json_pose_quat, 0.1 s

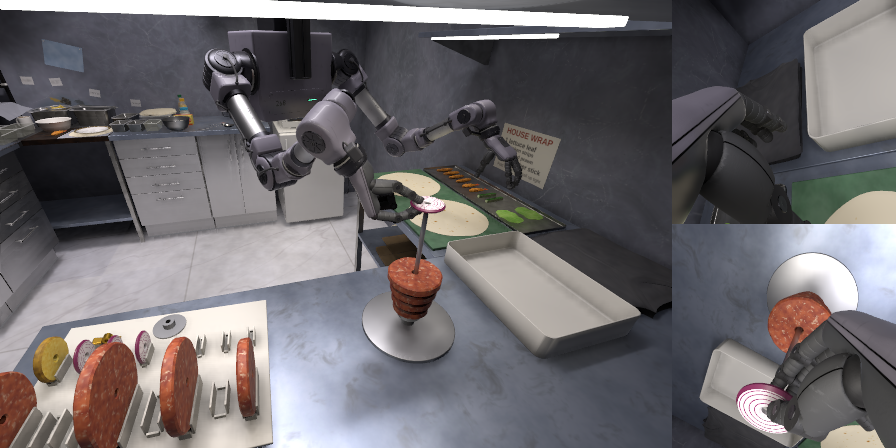R 699 -137 327, 57 81 -16, -4 -17 -98, 3, tips 14 38 124, 21 57 125, 5 56 125, -12 43 56, -28 40 51. L 592 425 207, 0 0 -100, -100 0 0, 96, tips 15 12 123, 26 -105 124, 5 -106 125, -16 -106 122, -40 -102 103. Base. Camera 1020 -592 590, -67 55 -50, 63 78 1
{"right": {"position": [0.699, -0.137, 0.327], "rotation": [0.610, -0.734, 0.207, -0.214], "gripper": 0.003, "thumb": [0.014, 0.038, 0.124], "index": [0.021, 0.057, 0.125], "middle": [0.005, 0.056, 0.125], "ring": [-0.012, 0.043, 0.056], "little": [-0.028, 0.040, 0.051]}, "left": {"position": [0.592, 0.425, 0.207], "rotation": [0.000, -0.707, 0.707, -0.001], "gripper": 0.096, "thumb": [0.015, 0.012, 0.123], "index": [0.026, -0.105, 0.124], "middle": [0.005, -0.106, 0.125], "ring": [-0.016, -0.106, 0.122], "little": [-0.040, -0.102, 0.103]}, "base": [0.000, 0.000, 0.000]}

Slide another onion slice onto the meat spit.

{"right": {"position": [0.699, -0.138, 0.294], "rotation": [0.609, -0.739, 0.200, -0.209], "gripper": 0.000, "thumb": [0.015, 0.051, 0.119], "index": [0.020, 0.050, 0.122], "middle": [0.005, 0.050, 0.122], "little": [-0.028, 0.041, 0.051]}, "left": {"position": [0.592, 0.424, 0.207]}}
